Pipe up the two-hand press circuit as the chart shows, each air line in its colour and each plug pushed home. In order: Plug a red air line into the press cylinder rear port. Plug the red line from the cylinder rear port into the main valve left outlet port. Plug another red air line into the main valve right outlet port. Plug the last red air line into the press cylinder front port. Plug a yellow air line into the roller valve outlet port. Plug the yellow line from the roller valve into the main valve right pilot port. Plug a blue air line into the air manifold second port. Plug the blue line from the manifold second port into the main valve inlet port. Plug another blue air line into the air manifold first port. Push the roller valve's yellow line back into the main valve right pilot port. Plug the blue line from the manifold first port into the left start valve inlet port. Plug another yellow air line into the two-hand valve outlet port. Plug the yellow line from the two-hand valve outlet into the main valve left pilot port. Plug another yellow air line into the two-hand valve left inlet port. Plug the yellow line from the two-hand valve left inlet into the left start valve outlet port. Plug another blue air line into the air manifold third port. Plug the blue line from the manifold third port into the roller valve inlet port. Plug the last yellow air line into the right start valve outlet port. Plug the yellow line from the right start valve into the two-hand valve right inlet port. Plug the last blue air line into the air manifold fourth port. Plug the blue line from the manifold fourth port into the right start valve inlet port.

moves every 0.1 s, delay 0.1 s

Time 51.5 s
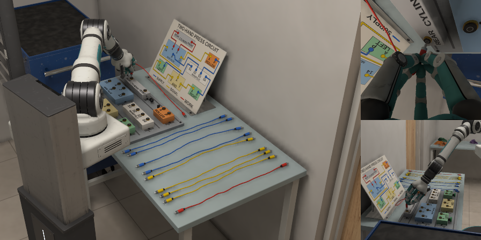C534 R440814828529577557433474569008t500488647i511497647m508510647r494509647l490497647e422710706

R501505504
R501505502
R500504498
hold
hold
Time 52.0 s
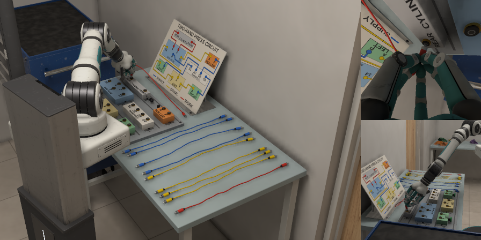C534 R440816830529577557433474569008t500488647i511497647m508510647r494509647l490497647e422713707

Rr502479489
hold
hold
R500499497l508513492
R500495497
